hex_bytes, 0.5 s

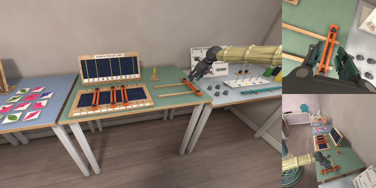R 396 416 785, -11 89 44, 97 0 24, 46. Base. Camera 513, 0 59 81, 100 0 0

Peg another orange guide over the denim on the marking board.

827803AAB7ED7F47F796C800800800
